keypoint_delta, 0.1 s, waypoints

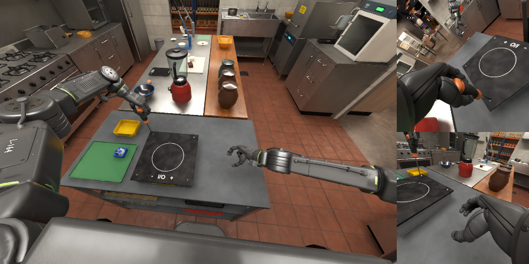R 152 546 275, -52 85 -7, -15 -1 99, 44, tips 12 11 104, 20 67 105, 5 68 105, -8 34 55, -18 33 50. L -277 460 480, 0 100 0, -99 0 14, 26, tips 14 -18 105, 20 -57 105, 5 -57 106, -9 -36 47, -18 -35 43. Base. Head 6 52. Camera 720, 0 78 62, 100 0 0

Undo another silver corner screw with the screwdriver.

R500500500501501496500500505t500500500i500500500m500500500r500500500l500500500 L501501501514500497484500502t501479495i498511497m499509497r501502500l501501501 B500500500
